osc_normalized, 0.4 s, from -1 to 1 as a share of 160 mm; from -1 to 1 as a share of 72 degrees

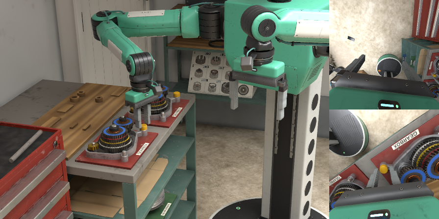R 460 -289 56, 0 -1 -100, 99 -11 0, 32. L 675 236 306, 0 0 -100, 0 -100 0, 110. Base. Camera 1765 771 836, -74 -55 -40, -58 81 -3

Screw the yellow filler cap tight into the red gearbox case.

[-0.001, -0.002, 0.437, 0.000, 0.000, 0.000, 0.42, 0.000, 0.000, 0.000, 0.000, 0.000, 0.000, -1.00, 0.000, 0.000, 0.000]
